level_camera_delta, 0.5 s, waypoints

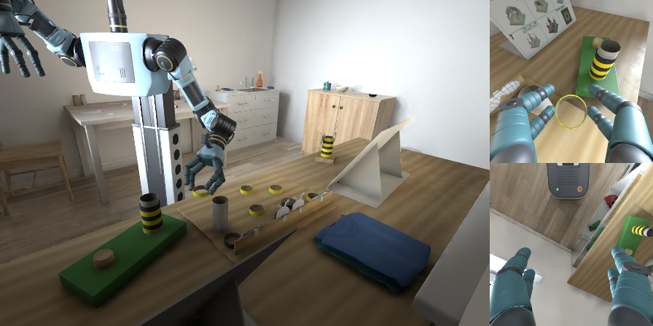R -598 53 713, 0 100 0, 95 0 -32, 112, tips 19 -66 131, 19 66 131, -19 66 131, -19 -66 131. L -121 354 664, -26 62 -74, -94 1 33, 48, tips 19 32 131, 19 -32 131, -19 -32 131, -19 32 131. Base. Camera 478, 1 39 92, 100 -3 0

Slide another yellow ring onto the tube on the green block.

R500500500500500500500 L400440425500520501501t500499500i500500500m500502500r500499500
